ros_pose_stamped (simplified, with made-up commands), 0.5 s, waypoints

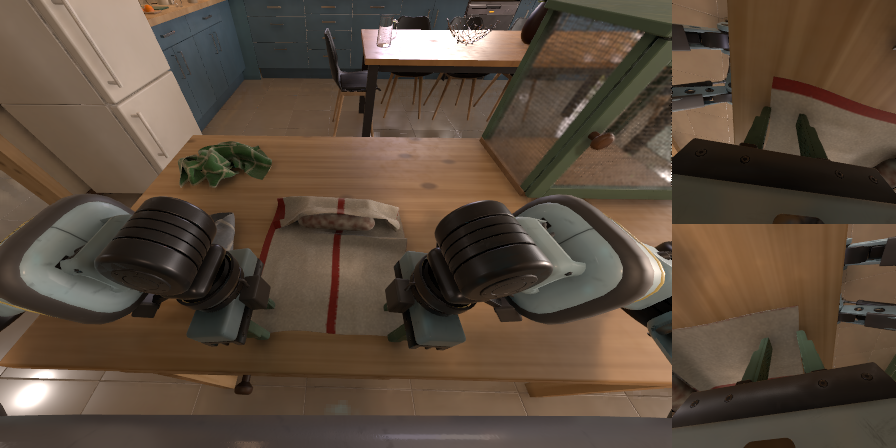R 338 -93 815, 0 21 -98, -100 0 0, 36. L 341 117 815, -1 -21 -98, 100 0 -1, 37. Base. Head 0 50. Camera 224 0 1192, 64 0 -76, 0 -100 0
right_pose: {position: {x: 0.3379, y: -0.0931, z: 0.8148}, orientation: {x: -0.703, y: 0.703, z: 0.076, w: 0.073}}
right_gripper: {position: 0.0358}
left_pose: {position: {x: 0.3410, y: 0.1174, z: 0.8149}, orientation: {x: 0.703, y: 0.704, z: -0.076, w: 0.070}}
left_gripper: {position: 0.0365}
base: {forward: 0.0000, left: 0.0000, turn_left: 0.000}
head: {pan: 0.002, tilt: 0.871}

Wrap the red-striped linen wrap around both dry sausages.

right_pose: {position: {x: 0.3411, y: -0.0931, z: 0.8118}, orientation: {x: -0.703, y: 0.703, z: 0.076, w: 0.074}}
right_gripper: {position: 0.0258}
left_pose: {position: {x: 0.3443, y: 0.1174, z: 0.8118}, orientation: {x: 0.703, y: 0.704, z: -0.075, w: 0.071}}
left_gripper: {position: 0.0265}
base: {forward: 0.0001, left: 0.0000, turn_left: 0.000}
